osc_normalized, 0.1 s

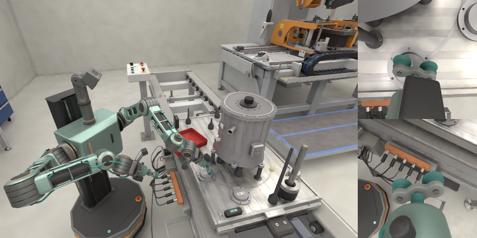R 530 -47 114, 25 65 -72, 96 -12 23, 40. L 738 180 58, 50 37 -78, 52 -85 -8, 40. Camera 994 -561 830, -45 73 -51, 86 52 -1

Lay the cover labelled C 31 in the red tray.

[0.000, 0.000, 0.000, 0.000, 0.000, 0.000, -1.00, 0.044, -0.001, -0.002, -0.017, 0.052, -0.080, -1.00]
